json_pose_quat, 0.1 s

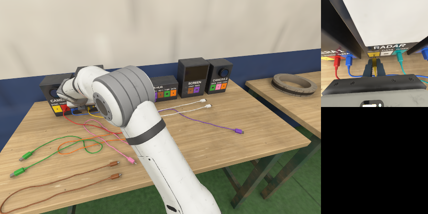R 681 367 59, 61 3 -79, 4 -100 0, 12. Base. Head -12 38. Camera 8 133 530, 77 -16 -61, -20 -98 0
{"arm": {"position": [0.681, 0.367, 0.059], "rotation": [0.009, -0.945, -0.019, -0.325], "gripper": 0.012}, "base": [0.000, 0.000, 0.000], "head": [-0.202, 0.659]}

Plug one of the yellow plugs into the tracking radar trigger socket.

{"arm": {"position": [0.688, 0.366, 0.058], "rotation": [0.008, -0.944, -0.019, -0.329], "gripper": 0.000}, "base": [0.000, 0.000, -0.001], "head": [-0.201, 0.659]}
